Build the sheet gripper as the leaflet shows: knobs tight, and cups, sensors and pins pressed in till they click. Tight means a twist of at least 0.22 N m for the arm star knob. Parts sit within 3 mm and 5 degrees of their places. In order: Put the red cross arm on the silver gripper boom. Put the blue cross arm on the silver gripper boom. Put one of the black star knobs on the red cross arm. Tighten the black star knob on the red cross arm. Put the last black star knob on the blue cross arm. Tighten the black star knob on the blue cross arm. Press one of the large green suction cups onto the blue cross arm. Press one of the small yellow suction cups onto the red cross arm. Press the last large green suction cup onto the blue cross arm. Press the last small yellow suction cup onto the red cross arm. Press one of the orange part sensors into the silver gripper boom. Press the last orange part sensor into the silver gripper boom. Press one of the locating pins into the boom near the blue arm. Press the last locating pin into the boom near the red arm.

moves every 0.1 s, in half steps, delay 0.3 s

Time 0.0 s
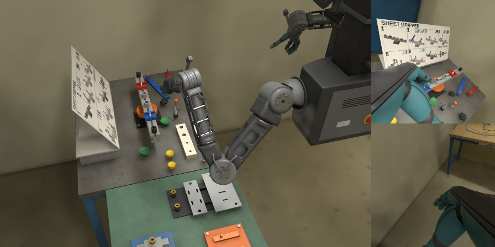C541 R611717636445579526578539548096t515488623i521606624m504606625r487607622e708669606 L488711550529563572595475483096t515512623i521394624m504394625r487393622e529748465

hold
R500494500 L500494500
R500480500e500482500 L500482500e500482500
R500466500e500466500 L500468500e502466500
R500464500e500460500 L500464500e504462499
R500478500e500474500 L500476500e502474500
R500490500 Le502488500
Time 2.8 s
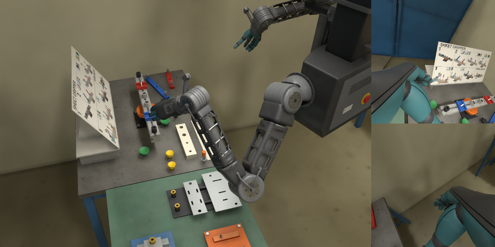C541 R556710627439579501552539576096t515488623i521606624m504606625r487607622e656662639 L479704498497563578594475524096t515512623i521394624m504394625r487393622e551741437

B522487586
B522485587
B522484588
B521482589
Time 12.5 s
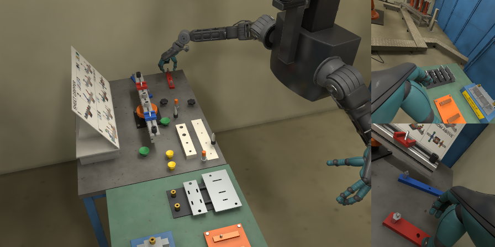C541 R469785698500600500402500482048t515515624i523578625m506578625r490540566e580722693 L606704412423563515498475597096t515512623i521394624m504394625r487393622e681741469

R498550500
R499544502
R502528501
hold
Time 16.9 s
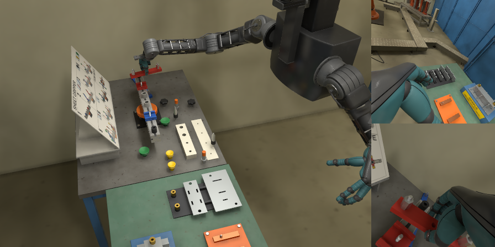C541 R437759647500600502468498595024t515528624i523567625m505567625r490542556e526726656 L606704412424563515498475597096t515512623i521394624m504394625r487393622e681741469

hold
hold
R495508495500500500500
R492516492500502500500
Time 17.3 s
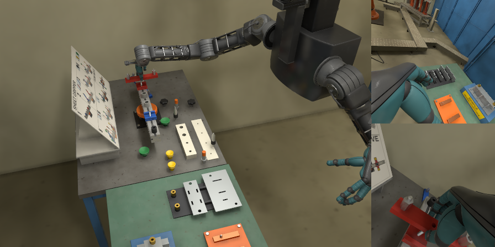C541 R434760641501600502476498597024t514528624i523566625m505567625r489543556e523726651 L606704412423563515498475597096t515512623i521394624m504394625r487393622e681741469

R492516492
R495510497500502500500
R498510500
R500512500
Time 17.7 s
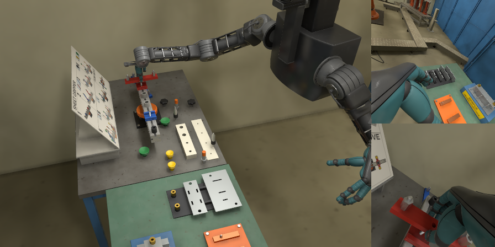C541 R433762640501600502477498597024t514528624i523566625m505567625r489543556e523726649 L606704412423563515498475597096t515512623i521394624m504394625r487393622e681741469

hold
hold
hold
hold
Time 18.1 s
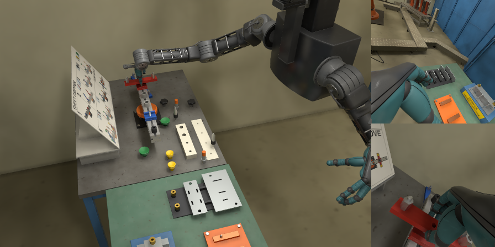C541 R433765640501600502477498597024t514528624i523566625m505567625r489543556e523727648 L606704412423563515498475597096t515512623i521394624m504394625r487393622e681741469

hold
R500506500
R500514500
R500518500
R500516500
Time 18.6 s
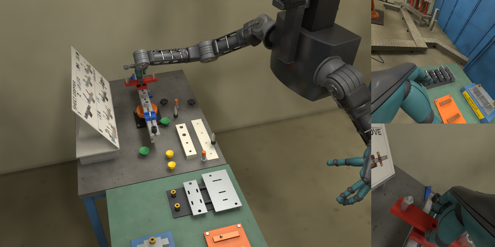C541 R433765640501600502477498597024t514528624i523566625m505567625r489543556e523727648 L606704412423563515498475597096t515512623i521394624m504394625r487393622e681741469

hold
R500504500
hold
hold
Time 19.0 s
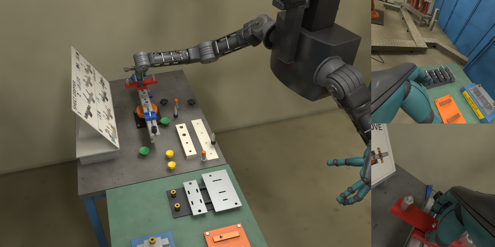C541 R432768640501600502477498597023t513528624i523566625m505567625r489543556e523728647 L606704412423563515498475597096t515512623i521394624m504394625r487393622e681741469

Rt502520493i499490497m500490496
Rt500499500i500499500m500499500
Rt500498500i500502500m500502500
Rt500496500i500504500m500504500
R501506498t501489500i500511500m500510500r500499502
Rt502486500i500512500m500510500r501498506
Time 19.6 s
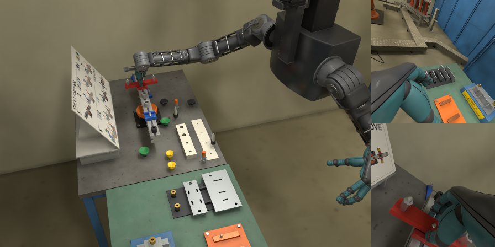C541 R432768640501600502478498597026t513527624i523567625m506568625r489543556e523728648 L606704412423563515498475597096t515512623i521394624m504394625r487393622e681741469

Rt502485501i500507500m501506500r501497507
Rt501494501i500501500r500498506
Rt500501501r500500504
Rr500500503
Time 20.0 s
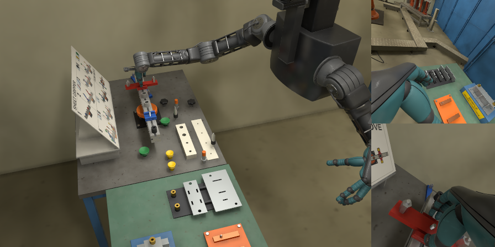C541 R432769640501600502477498597047t514516624i523579625m506578625r490541560e523728647 L606704412423563515498475597096t515512623i521394624m504394625r487393622e681741469

Rt500503500
hold
hold
R501480506500494500500
